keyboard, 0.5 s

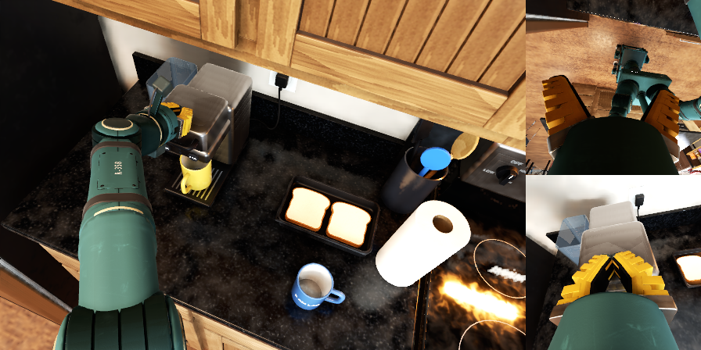R -127 518 512, 33 45 83, 93 1 -37, 0. L -367 268 206, 0 100 0, 93 0 -36, 87. Camera 820, 7 81 58, 100 -9 0

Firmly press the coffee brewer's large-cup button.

R> a7 f3 s79 k1
